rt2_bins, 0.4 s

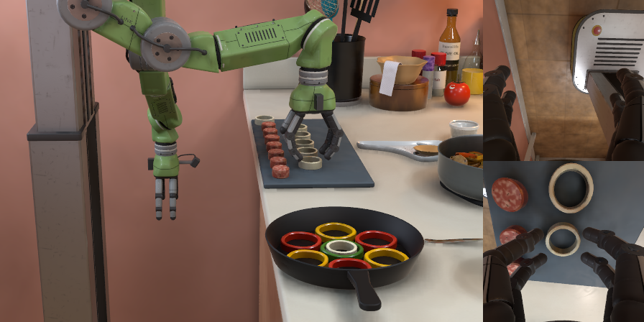R 420 -135 959, 0 0 -100, 99 17 0, 47, tips 19 -32 146, 18 32 146, -18 31 146, -18 -31 147. L 86 284 679, 0 0 -100, 0 -100 0, 126, tips 18 74 147, 18 -74 147, -18 -74 147, -18 74 147. Base. Camera 211 -1710 1455, 4 95 -31, 100 -4 0

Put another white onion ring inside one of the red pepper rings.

0 128 128 119 128 128 128 159 128 128 128 128 128 128 128 128 128 128 128 128 128 128 128 128 128 128 0 128 128 128 128 128 128 128 128 128 128 128 128 128 128 128
